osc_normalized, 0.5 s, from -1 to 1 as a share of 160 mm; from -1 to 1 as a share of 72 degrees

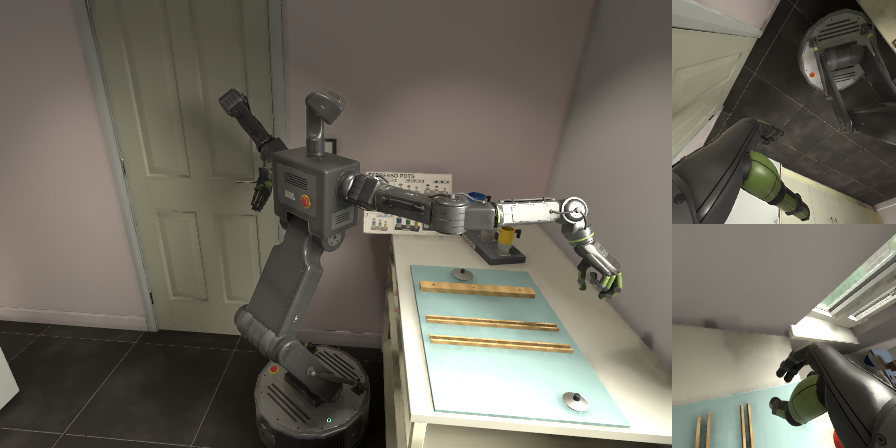R 227 -848 214, 1 1 -100, 5 -100 -1, 29, tips 15 24 124, 23 69 125, 7 69 125, -10 40 66, -22 39 60. L 23 378 162, -88 -37 -30, -21 -25 94, 96, tips 15 12 123, 21 -106 124, 4 -106 125, -13 -107 122, -28 -104 102. Base. Camera -855 -976 785, 64 64 -42, 71 -70 2

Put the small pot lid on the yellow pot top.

[-0.092, -0.095, 0.000, 0.001, -0.002, -0.030, 0.39, 0.000, 0.000, 0.000, 0.000, 0.000, 0.000, 0.000, 0.000, 0.000, 0.000, 0.000, 0.000, 0.000, 0.000, 0.000, -0.002, 0.000, 0.000, 0.000, 0.000, 0.000, -1.00, 0.000, 0.000, 0.000, 0.000, 0.000, 0.000, 0.000, 0.000, 0.000, 0.000, 0.000, 0.000, 0.000, 0.000, 0.000, 0.000, 0.000, 0.000]
